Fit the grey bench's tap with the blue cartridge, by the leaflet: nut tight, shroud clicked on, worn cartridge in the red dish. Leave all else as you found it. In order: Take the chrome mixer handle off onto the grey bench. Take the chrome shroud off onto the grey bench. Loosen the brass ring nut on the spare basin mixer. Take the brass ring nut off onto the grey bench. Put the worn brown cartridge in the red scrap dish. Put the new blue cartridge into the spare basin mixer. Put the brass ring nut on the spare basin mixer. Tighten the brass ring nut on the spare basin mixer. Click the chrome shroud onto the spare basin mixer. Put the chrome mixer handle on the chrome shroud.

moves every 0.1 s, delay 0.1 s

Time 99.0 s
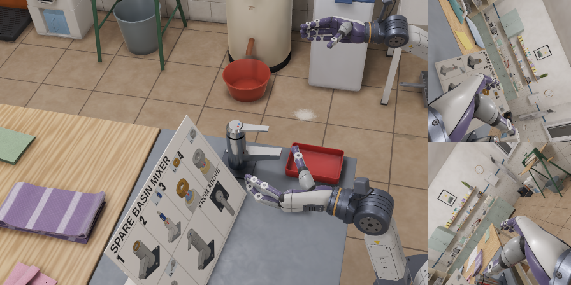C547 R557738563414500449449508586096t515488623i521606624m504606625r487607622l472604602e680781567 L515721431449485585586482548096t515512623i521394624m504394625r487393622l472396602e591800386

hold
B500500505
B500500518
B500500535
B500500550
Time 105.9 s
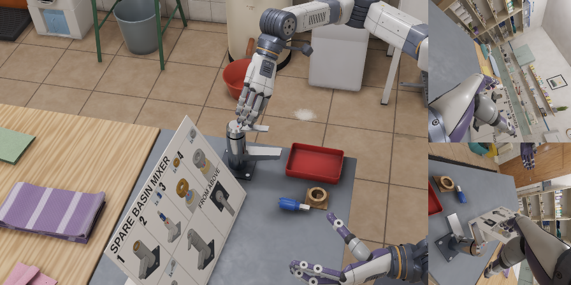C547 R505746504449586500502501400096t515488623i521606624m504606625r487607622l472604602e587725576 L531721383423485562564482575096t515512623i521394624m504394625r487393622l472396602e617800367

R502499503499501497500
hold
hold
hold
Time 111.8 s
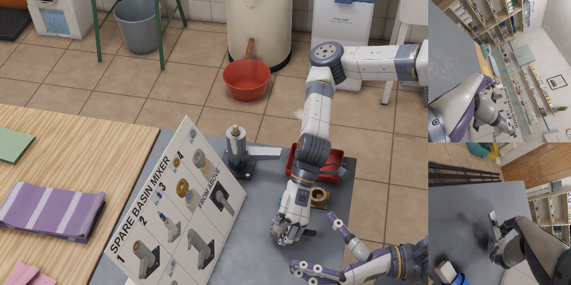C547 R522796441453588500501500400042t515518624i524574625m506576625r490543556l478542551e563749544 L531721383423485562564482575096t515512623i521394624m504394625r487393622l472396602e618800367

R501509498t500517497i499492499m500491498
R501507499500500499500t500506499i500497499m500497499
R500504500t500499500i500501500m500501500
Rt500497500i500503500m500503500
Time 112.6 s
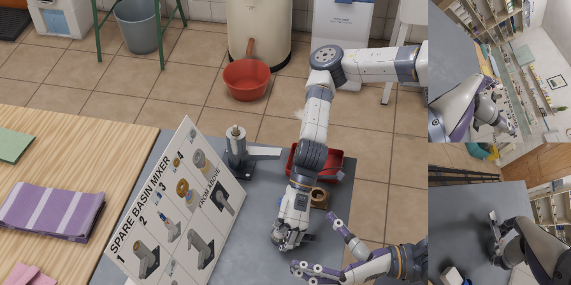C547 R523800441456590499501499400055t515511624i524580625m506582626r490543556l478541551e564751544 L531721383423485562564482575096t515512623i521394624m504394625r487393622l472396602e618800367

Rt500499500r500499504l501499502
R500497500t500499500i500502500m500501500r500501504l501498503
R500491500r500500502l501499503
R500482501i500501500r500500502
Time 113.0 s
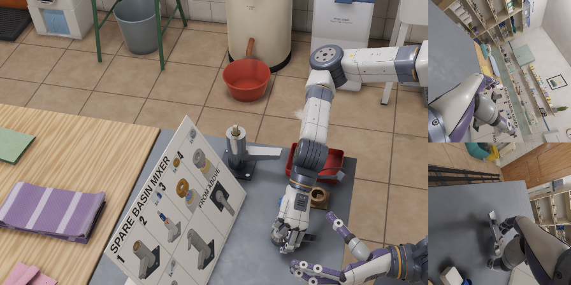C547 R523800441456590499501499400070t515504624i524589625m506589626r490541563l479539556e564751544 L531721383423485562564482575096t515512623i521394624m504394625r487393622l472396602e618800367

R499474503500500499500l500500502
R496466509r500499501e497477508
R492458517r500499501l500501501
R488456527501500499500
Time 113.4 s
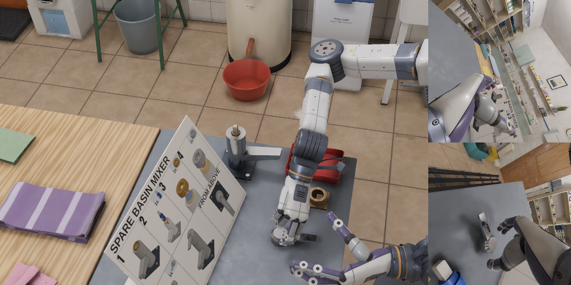C547 R522791442456590499501499400071t515504624i524590625m506589626r490541565l479538559e563745545 L531721383423485562564482575096t515512623i521394624m504394625r487393622l472396602e618800367

R485458533r500500501
R483460538500500499500
R482464541500500499500
R481467542500500498500
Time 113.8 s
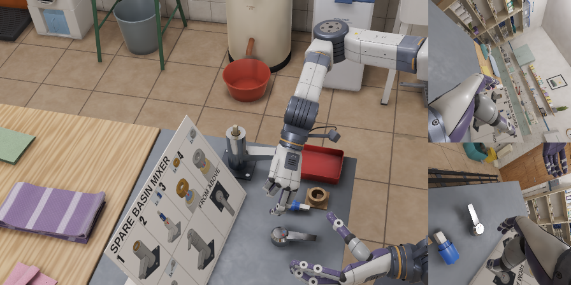C547 R517774455457590499501499400071t515503624i524590625m506589626r490540566l479539560e566735554 L531721383423485562564482575096t515512623i521394624m504394625r487393622l472396602e618800367

R480470544
R480473545
R479476547501500499500
R478479548e514489517
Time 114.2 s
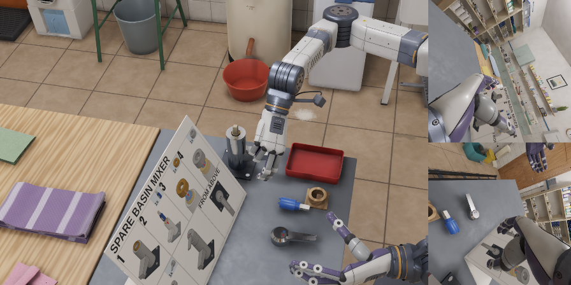C547 R511761472459591499501499400071t515503624i524590625m506589626r490541566l479539560e572730563 L531721383423485562564482575096t515512623i521394624m504394625r487393622l472396602e618800367

R478484549501501499500 Le499500500
R478492550500501498500
R478501550
R481515543
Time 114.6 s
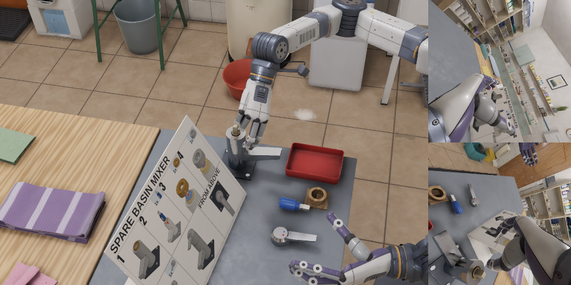C547 R503755492460592499500500400071t515503624i524590625m506589626r490541566l479539560e578726569 L531721383423485562564482575096t515512623i521394624m504394625r487393622l472396602e617800367

R487527530
R493533516501500499500
R497531506
R499524501
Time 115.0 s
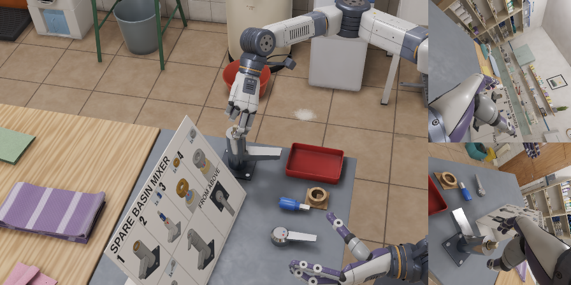C547 R498764505461592499501499400071t515503624i524590625m506589626r490541566l479539560e581730571 L531721384423485562564482575096t515512623i521394624m504394625r487393622l472396602e618800367

R500518500
R500511500t500512500i500488500m500488500
R500506500
Rt500511500i500488500m500488500
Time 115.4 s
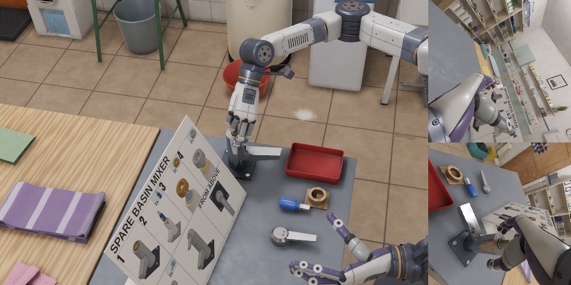C547 R498771506462592500501500400068t515505624i524588625m506588626r490541566l479539560e581733571 L531721383423485562564482575096t515512623i521394624m504394625r487393622l472396602e618800367

Rt500510500i500496500m500500499
Rt500499500i500499500m500499499
Rt500510498i499494499m500493498r500500499l500500499
Rt502526494i498484497m500483496r500500497l500500497
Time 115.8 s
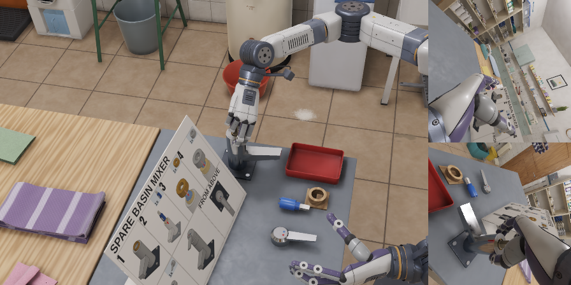C547 R497772506462592500501500400050t515516625i524579626m506582625r490541566l479539560e581734571 L531721383423485562564482575096t515512623i521394624m504394625r487393622l472396602e618800367

R500500501t504541486i498477495m499476493
R500494501t504540486i498477495r500500497
R500487501t504542484i498475494m499475492r500500497l501501498
R500478501l501501498
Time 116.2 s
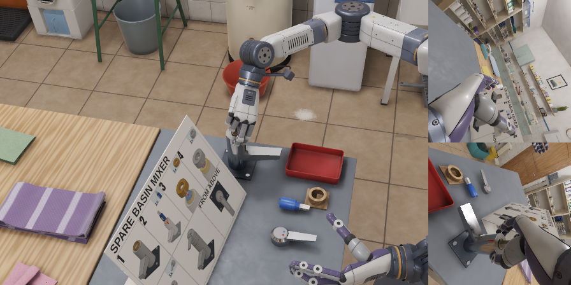C547 R498772506462592500501500400045t515518624i524577625m506579625r490540563l479539557e581733571 L531721383423485562564482575096t515512623i521394624m504394625r487393622l472396602e618800367

R501473500r500500497l501501498
R502466497500502500500r500500497l500500498
R505464491500504500500e497484499
R513478479500507500500t504543483i498477494r500501497l500500498
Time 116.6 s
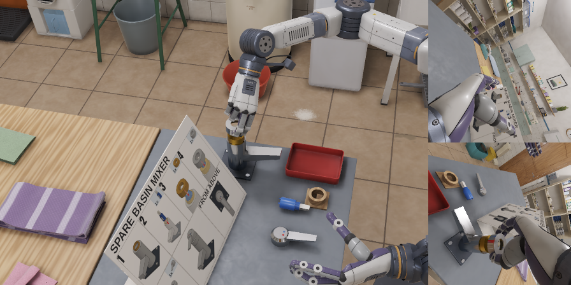C547 R498761506462592500500500400045t515518624i524577625m506579625r490540560l479540554e581730571 L531721384423485562564482575096t515512623i521394624m504394625r487393622l472396602e618800367

R522498467500508500500
R525521463500509500500
R523535464500509500500r499501499l500501498
R521543468500509500500
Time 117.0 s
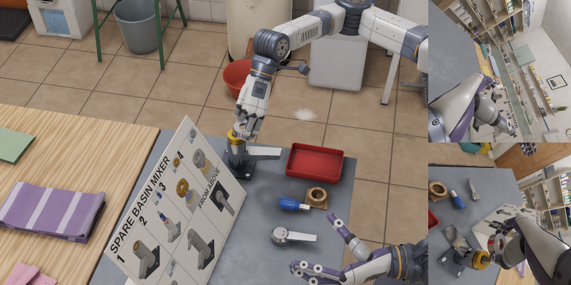C547 R504758495462592504489500401045t515518624i524576625m506579625r490541557l479540552e580728571 L531721383423485562564482575096t515512623i521394624m504394625r487393622l472396602e618800367

R519546471499509500500
R517548474499510500500r500501499e495515493
R516550477500509500500
R513546481500507500500
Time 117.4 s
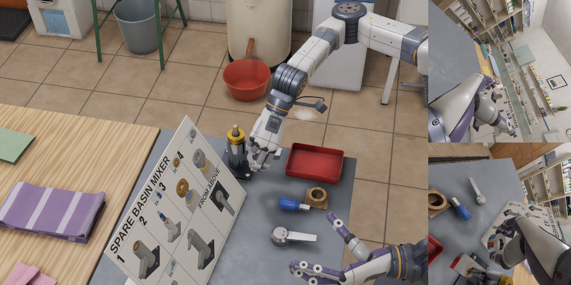C547 R511777483463592509476500403045t515518624i524576625m506579625r490542556l478541551e579734569 L531721383423485562564482575096t515512623i521394624m504394625r487393622l472396602e618800367

R509542486500506500500
R505531492499505500500
R503522496
R501512498
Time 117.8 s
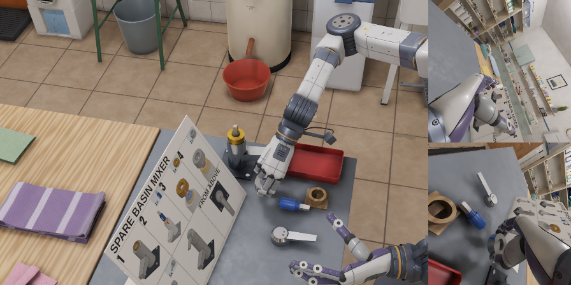C547 R515793477464592513467500405045t515518624i524576625m506579625r490543556l478541551e577741566 L531721383423485562564482575096t515512623i521394624m504394625r487393622l472396602e618800367

hold
hold
hold
R500504501
R500508501
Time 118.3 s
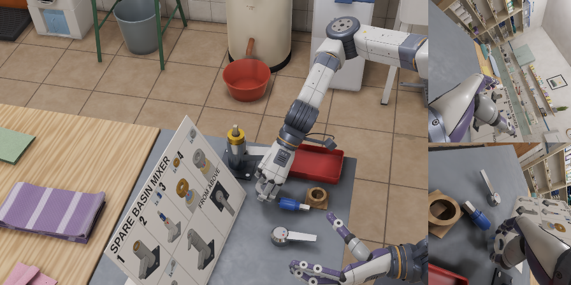C547 R515796476464592512467500406045t515518624i524576625m506579625r490543556l478541551e577743565 L531721383423485562564482575096t515512623i521394624m504394625r487393622l472396602e618800367

R500510500501501499500
R500509500t502534490i498482496m500482495
R500506500t500512498i499494499m500493499
R500503500t500499500i500501500m500501500
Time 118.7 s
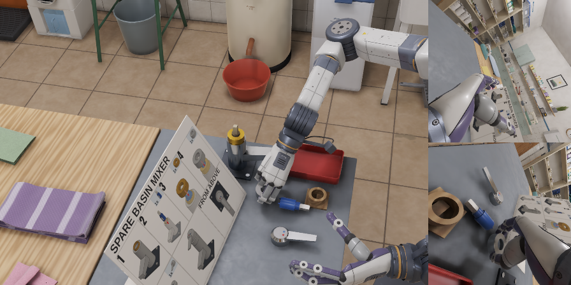C547 R515799476465593513466501406045t515518624i524577625m506579625r490543556l478541551e577744565 L531721383423485562564482575096t515512623i521394624m504394625r487393622l472396602e618800367

R500501500t500497500i500503500m500503500
Rt500496500i500505500m500505500
Rt500484499i500516500m500516500r500500503l500500503
Rt500486500i499513500m500513500r500499504l500499503
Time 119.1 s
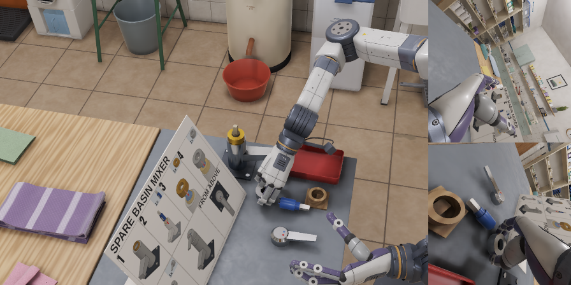C547 R515800476465593513466501406052t515514624i524580625m506582625r490543556l478541551e577745565 L531721383423485562564482575096t515512623i521394624m504394625r487393622l472396602e618800367

Rt500491500i499507500m500506500r500498507l501498506
Rt500499500m500497500r500499504l500499503
R500497500t500502500i500498500m500496500r500500504
R500491500t500502500r500500502l500500502
